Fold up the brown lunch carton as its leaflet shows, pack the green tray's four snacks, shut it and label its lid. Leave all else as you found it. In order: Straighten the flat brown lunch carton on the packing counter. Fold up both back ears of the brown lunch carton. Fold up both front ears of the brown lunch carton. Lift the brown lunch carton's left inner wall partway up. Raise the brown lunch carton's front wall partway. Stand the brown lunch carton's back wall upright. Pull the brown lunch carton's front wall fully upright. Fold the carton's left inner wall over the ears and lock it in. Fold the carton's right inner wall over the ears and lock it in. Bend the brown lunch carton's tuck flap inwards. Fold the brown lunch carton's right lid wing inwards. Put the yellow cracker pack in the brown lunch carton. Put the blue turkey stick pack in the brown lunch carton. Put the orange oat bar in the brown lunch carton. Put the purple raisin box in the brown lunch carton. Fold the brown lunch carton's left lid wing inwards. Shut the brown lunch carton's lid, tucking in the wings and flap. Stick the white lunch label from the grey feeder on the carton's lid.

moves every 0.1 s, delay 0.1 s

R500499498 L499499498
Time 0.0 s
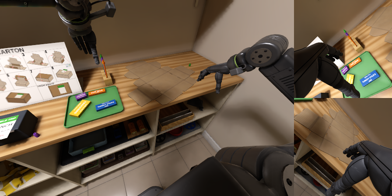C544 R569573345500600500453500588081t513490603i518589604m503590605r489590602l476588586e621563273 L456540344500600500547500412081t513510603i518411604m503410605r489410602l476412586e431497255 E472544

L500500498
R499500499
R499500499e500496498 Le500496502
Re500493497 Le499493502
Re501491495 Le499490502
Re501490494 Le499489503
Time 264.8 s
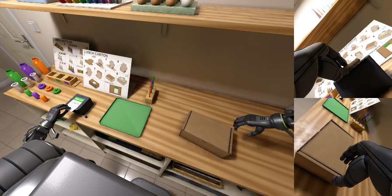C548 R615622307497600496419500559040t513513604i518566605m503566605r489566602l477568592e628550230 L377639352529549582483587454000t513462603i518455605m505454605r489456602l477457592e400607255 E521548

hold
hold
hold
hold
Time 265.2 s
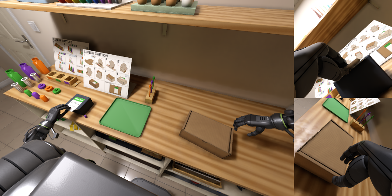C548 R615622307497600496419500559040t513513604i518566605m503566605r489566602l477568592e628550230 L377639352529549582483587454000t513462603i518455605m504454605r489456602l477457592e400608255 E521548

hold
L500501499
L500497499
L500491498
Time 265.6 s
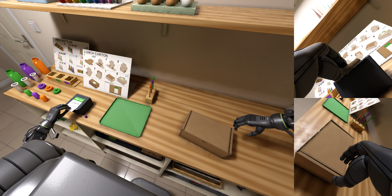C548 R615622307497600496419500559040t513513604i518566605m503566605r489566602l477568592e628550230 L377639352529549582483587454000t513463603i518455605m504454605r489456602l477457592e400607254 E521548

L499485497
L499478494
L498472492
L497467490t505467476i498525485m500513492l500501499
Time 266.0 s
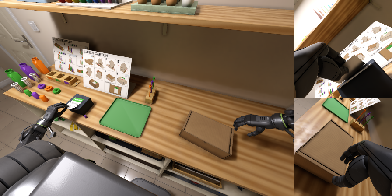C548 R615622306497600496419500559040t513513604i518566605m503566605r489566602l477568592e629550229 L377632350529550582483587453000t514460601i518454605m504454605r490462599l477457592e398605249 E521548

L496463488t505470478i498526484m500514491r500500501
L497459485
L500456482
L513461481500501500500t505470479r500501500l500501500
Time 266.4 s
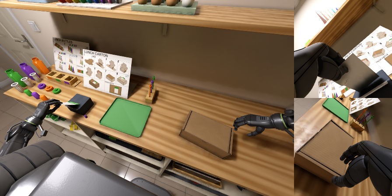C548 R615622306497600496419500559040t513513604i518566605m503566605r489566602l477568592e629550229 L376619346529550582483586453000t513460602i518454605m503455605r490462600l477458591e395599239 E521548

L533472484501502500500
L551484488501503500500e513504471
L562493491501503500500
L565497493501504501500r500502500l500499500
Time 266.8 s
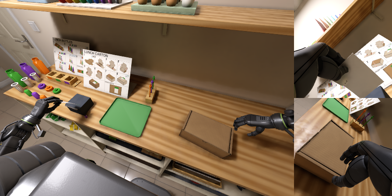C548 R615622307497600496419500559040t513513604i518566605m503566605r489566602l477568592e629550230 L391611341530550581482586453000t513460602i518454605m503455605r490463600l477459591e398598229 E521548

L566499493
L566500493501504501500
L566500492501504500500t504470480i498527484r500497501
L566499493501504500500
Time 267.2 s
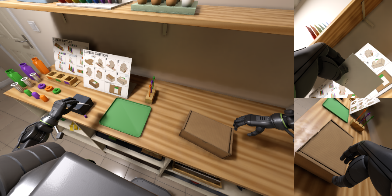C548 R615622307497600496419500559040t513513604i518566605m503566605r489566602l477568592e628550230 L414611339532550580479586455000t513460602i518454605m503455605r490464600l477458591e403601222 E521548

L565499493501503500500
L565499493501503501500m501514491r501502499l500501500
L565499493501504501500
L566499493
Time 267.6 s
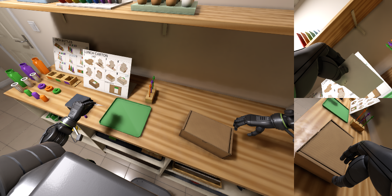C548 R615622307497600496419500559040t513513604i518566605m503566605r489566602l477568592e628550230 L437611337534550580477587456000t513460602i518454605m504455605r491463600l477459591e407604220 E521548

L566500493500504501500
L566499493500504501500
L565500493500504501500
L565499493501504501500
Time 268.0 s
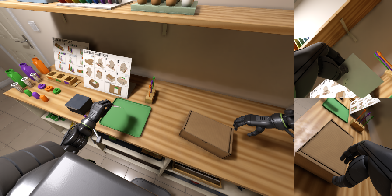C548 R615622307497600496419500559040t513513604i518566605m503566605r489566602l477568592e628550230 L461610335537550579474587457000t513460602i518454605m504455605r491464600l477459591e411609222 E521548

L565500493501504501500t504471480i498527483m500515490l500499500
L566499493
L566499493500504501500
L566499493500504501500e521522528
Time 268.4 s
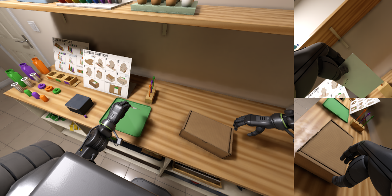C548 R615622307497600496419500559040t513513604i518566605m503566605r489566602l477568592e628550230 L484610333539549578472587459000t513460602i518454605m504455605r491464600l477458591e418616228 E521548

L566500493500505501500e525522529
L566500493e532522528
L566500493501504501500e538521526
L566500493501504501500e542518523
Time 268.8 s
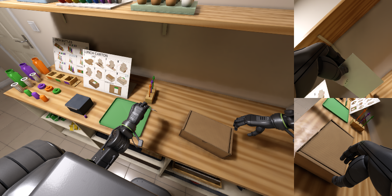C548 R615622306497600496419500559040t513513604i518566605m503566605r489566602l477568592e628550229 L507610331541550577470587460000t513460602i518454605m504455605r491464600l477458591e429624237 E521548

L566499493501505501500t504472481l500501500e546515520
L567499493e550512517
L567499493500504501500e553509514
L567499493500504502500e553506513
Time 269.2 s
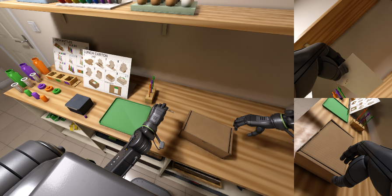C548 R615622306497600496419500559040t513513604i518566605m503566605r489566602l477568592e628550229 L530610329543550576468587461000t513460602i518454605m504455605r491464600l477459591e447629242 E521548

L567499492501505502500e547503520
L554499493e534502522
L532500495e518501518
Le506501510
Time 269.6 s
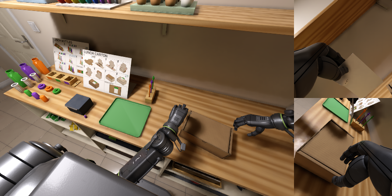C548 R615622306497600496419500559040t513513604i518566605m503566605r489566602l477568592e628550229 L549609327545550574466586463000t513460602i518454605m504455605r491464600l477459591e460629247 E521548

L502500499
hold
hold
hold
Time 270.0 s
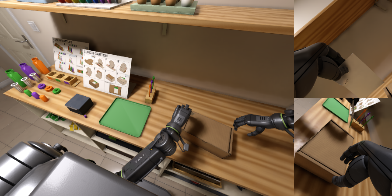C548 R615622306497600496419500559040t513513604i518566605m503566605r489566602l477568592e628550229 L550609327545550574465586463000t513460602i518454605m504455605r491464600l477459591e460629248 E521548

R498499500 B500499500
R495499501 B500497500
R493499501 Lt504472482i498528482m501515490l500499500 B500495500
R492499501 B500494500
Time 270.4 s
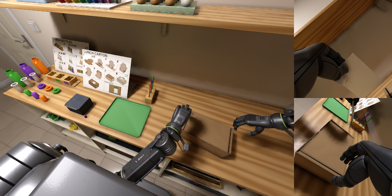C548 R614622307497600496419500559040t513513604i518566605m503566605r489566602l477568592e628550229 L550609327545550574465586463000t513460602i518454605m503455605r491464600l477459591e461629248 E521548

R491499502 B500493500
R489499503 L499499499 B500491500
R487499504 B500489500
R486499504 B500488500
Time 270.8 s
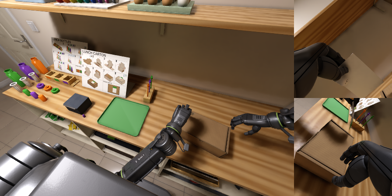C548 R611622308497600496419500559040t513513604i518566605m503566605r489566602l477568592e628549230 L550609327545550574465586463000t513460602i518454605m503455605r491464600l478458591e461629248 E521548

R486499505 B500488500
R484499505 B500487500
R482499506 B500486500
R481499506 B500485500
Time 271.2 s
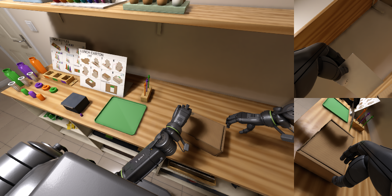C548 R605622310497600496419500559040t513513604i518566605m503566605r489566602l477568592e627549233 L550609327545550574465586463000t513460602i518454605m503455605r491464600l478458591e461629248 E521548

R481500506 B500484500
R481499506 B500483500
R480499506 B500483500
R479499506 B500483500
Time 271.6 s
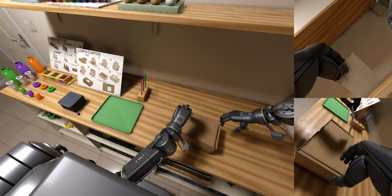C548 R599622312497600495419500559040t513513604i518566605m503566605r489566602l477568592e626548236 L550609327545550574465586463000t513460602i518454605m503455605r491464600l478458591e460629248 E521548

R479499507 B500483500
R479499507 B500483500
R480499507 B500483500
R480499506 B500484500
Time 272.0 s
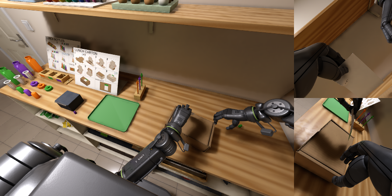C548 R592622315497600495419501559040t513513604i518566605m503566605r489566602l477568592e625547239 L550609327545550574465586463000t513460602i518454605m503455605r491464600l478458591e461629248 E521548

R480499506 B500484500
R481499506 B500485500
R482499506 Li498528481m501516489l500501500 B500485500
R483499505 B500486500
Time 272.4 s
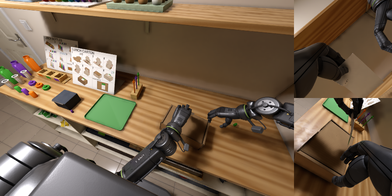C548 R586622317497600495419500559040t513513604i518566605m503566605r489566602l477568592e624546243 L550609327545550574465586463000t513461602i518454605m503455605r491464600l478458591e460629248 E521548

R484499505 B500487500
R485499504 B500489500
R486499504 B500490500
R487499503 B500491500
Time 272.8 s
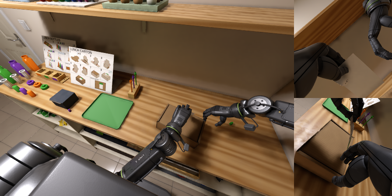C548 R581622319497600495419500559040t513513604i518566605m503566605r489566602l477568592e622545246 L550609327545550574465586463000t513461602i518455605m504455604r491464600l478459591e460629248 E521548

R489499503 B500492500
R492499502 B500494500
R493499501 B500495500
R494499501 B500497500
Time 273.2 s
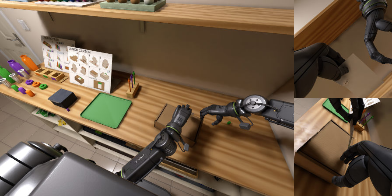C548 R578622320497600496419500559040t513513604i518566605m503566605r489566602l477568592e621545248 L550609327545550574465586463000t513461602i518455605m504455604r491464600l478459591e460629248 E521548

B500498500
hold
hold
hold
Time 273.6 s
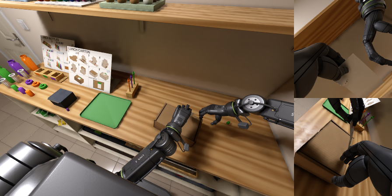C548 R577622321497600496419500559040t513513604i518566605m503566605r489566602l477568592e621545249 L550609327545550574465586463000t513461602i518455605m504455604r491464600l478459591e461629248 E521548

R494501502 L500505502e502500502
R490502505 L502510504e502500503
R487504507 L502514506499499499500e502500503
R486504508 L502515505e502500503
R486504507 L500516502e499500501
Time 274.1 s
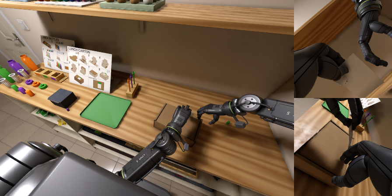C548 R575623322497600495419500559040t513513604i518566605m503566605r489566602l477568592e620545252 L551613328545550574466586463000t513461602i518455605m504455604r491464600l478459591e461629249 E521548

R485504507 L498516499e497500500
R486504507 L496515494e492500499
R486504507 L494513491e489501499
R486504507 L492512489e485501502
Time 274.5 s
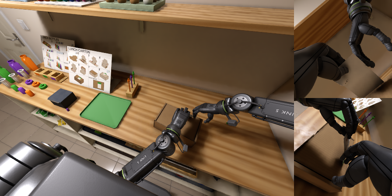C548 R570625325497600495419500559040t513513604i518565605m503566605r489566602l477568592e617546256 L551619328545550574466586462000t513461602i518455605m504455604r491464600l478459591e459630248 E521548

R485504507 L492512489e483501506
R485503507i500503501 L493513489t505470480e483501508
R485503508i500505501 L494513489e485500507
R486503507i501507501 L494514490e486500507
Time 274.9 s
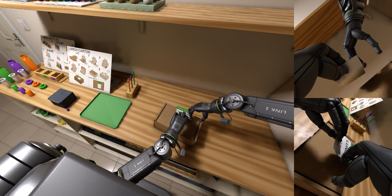C548 R566626328497600495419500559037t513513604i517561605m503566605r489566602l477568592e615546261 L549623324545550574466586462000t513462603i517455605m504456604r491464600l478459591e453630250 E521548

R486504507i501507501 L495514491e488500507
Ri500506500 L495515492
R495501502 L495515493
Ri499501500 L495516494
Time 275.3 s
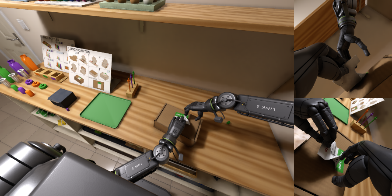C548 R562627330497600495419500558041t513513604i518568606m503566605r489566602l477568592e613547263 L547628321545550574466586462000t514462603i517455605m504457603r491464600l478459591e449630252 E521548

Ri500497500 L496515495
L498510496
L498505498
L499501499
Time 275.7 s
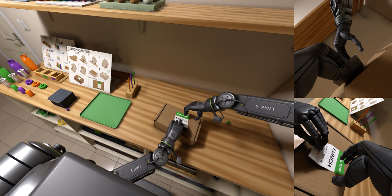C548 R562628330497600496419500559040t513513604i518566605m503566605r489566602l477568592e612547264 L546633320545550574466586462000t514462603i517455605m504457603r491463600l478459591e448630252 E521548

hold
Lt503468479m501513491r500502499
hold
hold
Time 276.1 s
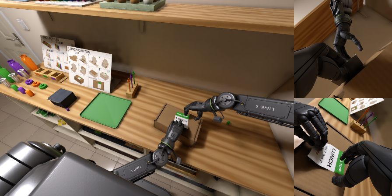C548 R562628330497600496419500559040t513513604i518566605m503566605r489566602l477568592e612547263 L546633320545550574466586462000t514462603i517455605m503457603r491463600l478459591e448630252 E521548

R499499500 Lm501512492r500503498
hold
hold
Lm500513492r501501499
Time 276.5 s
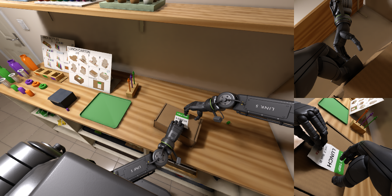C548 R562627330497600496419500559040t513513604i518566605m503566605r489566602l477568592e612547264 L546633320545550574466586462000t514462603i517455605m504457603r490464600l478459591e448630252 E521548

hold
hold
L499500499500502500500t502468479r501503498
L499500498500505500500
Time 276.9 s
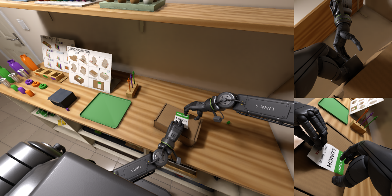C548 R562627330497600496419500559040t513513604i518566605m503566605r489566602l477568592e612547264 L546633320545550574466586462000t514462603i517455605m504457603r491463600l478459591e447630252 E521548

L499500497500507500500
L499500497500507500500
L499500497500507500500m500512493r500502499
L499499497500507500500
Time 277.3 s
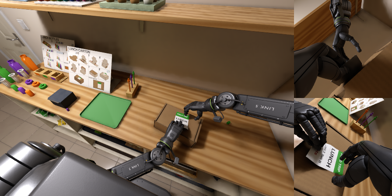C548 R562627330497600496419500559040t513513604i518566605m503566605r489566602l477568592e613547263 L546633319550550570463586465000t514462603i517455605m504457603r491464599l478459591e444629255 E521548

hold
hold
hold
hold
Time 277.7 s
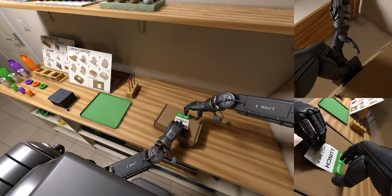C548 R562627330497600496419500559040t513513604i518566605m503566605r489566602l477568592e613547263 L546633319554550568461586467000t514463603i517455605m504457603r491464599l478459591e443629256 E521548

hold
hold
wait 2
R510503490
R521506480
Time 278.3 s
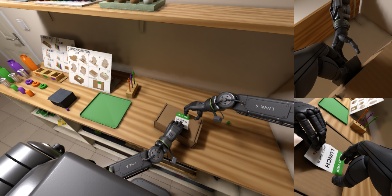C548 R563628330497600496419500559040t513513604i518566605m503566605r489566602l477568592e613547263 L546633319554550568461586467000t514463603i517455605m504457603r491464599l478459591e443629256 E521548

R529508472 L499500499i498527482m500511494r500502498
R529509471500501500500 L499499500
R521513478 L501495503
R512517487 L502491506m500510494r500501499
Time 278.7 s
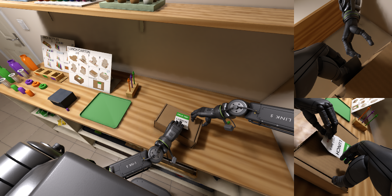C548 R572631321497600496419500559040t513513604i518566605m503566605r489566602l477568592e619549254 L546633319554550568461586467000t514463603i517455605m504458603r491465598l478459591e442629257 E521548

R505517495 L503488508
R501513499 L503487509i498526483r499496502e503500510
R499507500 L502488507m498513491e501499514
R499503499500500500500 L501490505m497514491e499498515
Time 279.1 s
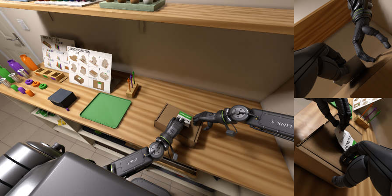C548 R574636320497600496419500559039t513513604i518566605m503565604r489566602l477568592e620552253 L548629322554550568461586467000t514462603i518456604m507456604r491463599l478459591e444629259 E521548

Rm500501502 L501492505e501499510
L502493504m500512493
L502493504
Rm500502502 L501493503
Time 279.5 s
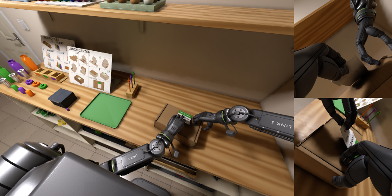C548 R574636320496600497419499559039t513513604i518566605m503565604r489566602l477568592e620552253 L549626324554550568461586467000t513462603i518456604m503456604r490462599l478459591e445629262 E521548

L500495502m501510494
L500497501
Rm500503502
hold
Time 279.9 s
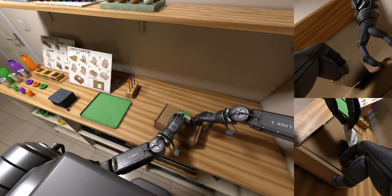C548 R574636320496600497419499559039t513513604i518566605m503565604r489566602l477568592e620552253 L549625325554550568461586467000t513462603i518456604m503456604r490462599l478459591e445629262 E521548

hold
Rm500503503
Rm500504503
L499500500
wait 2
R499504499m500505502 L499500497500501500500
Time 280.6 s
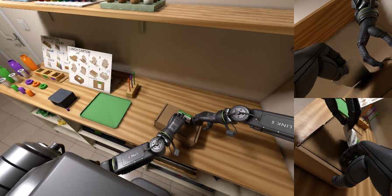C548 R574636320496600497419499559039t513513604i518566605m503565605r489566602l477568592e620552253 L549625325554550568461586467000t513462603i518456604m503456604r490462599l478459591e445629263 E521548

L498500493
R499500499 L498501490
R499496499 L497502490500501500500
R499492499m500506502 L497505492
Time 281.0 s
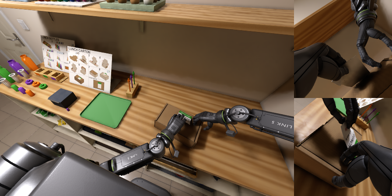C548 R574635320496600497419499559040t513513604i518566605m503565606r489566602l477568592e620552253 L549625322555550567461586467000t513462603i518456604m503456604r490462599l478459591e444629261 E521548

R498489500 L496507493
R495486502m500499499 L495509494
R491485505m500496498 L495510495
R483488511 L496510496
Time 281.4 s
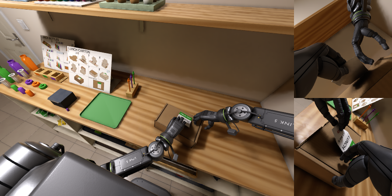C548 R573632320497600496420500559042t513513604i518566605m503569607r489566602l477568592e620549253 L547628320555550567461586468000t513462603i518456604m503456604r490462599l478459591e442629259 E521548

R477490518500501500500 L497511497
R473492522 L497511498
R473493522 L497510498
R481495514 L497507498
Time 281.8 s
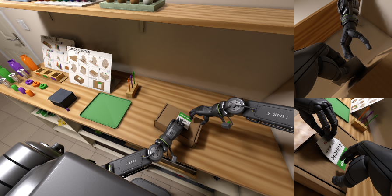C548 R566628327497600495420500560040t513513604i518566605m503566605r489566602l477568592e615547261 L547632319555550567461586468000t513462603i518456604m503456604r490462599l478459591e441629259 E521548

R490497506
hold
hold
hold
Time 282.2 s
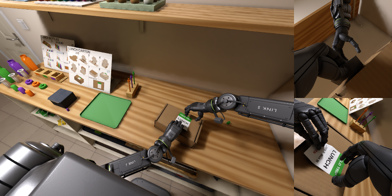C548 R562628329497600496420500560040t513513604i518566605m503566605r489566602l477568592e613546263 L546633319555550567461586468000t513462603i518456604m503456604r490461600l478459591e441629259 E521548

R489502506
R479506512 Lr501502499
R479512512
R486517507
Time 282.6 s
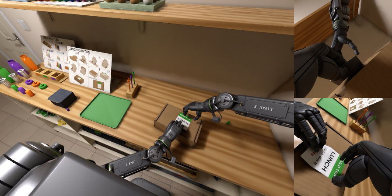C548 R558629332497600496420500560040t513513604i518566605m503566605r489566602l477568592e609547267 L546633319555550567461586468000t513462603i518456604m503456604r490461599l478459591e441629259 E521548

R494517502
R498515499
R500511499
R500509499
